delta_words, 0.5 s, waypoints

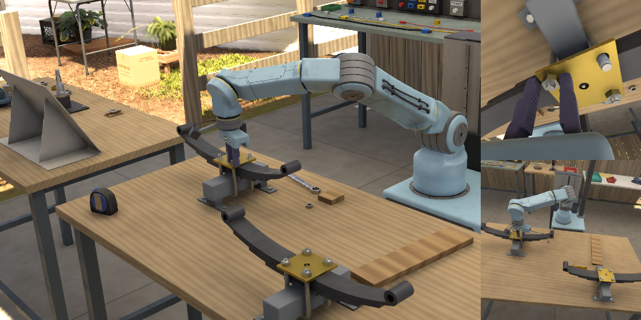R -73 701 1764, 0 100 0, -42 0 91, 25. Camera 824, -3 37 93, 100 7 0

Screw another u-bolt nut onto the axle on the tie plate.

R left 7 near 10 ccw 63 close 1
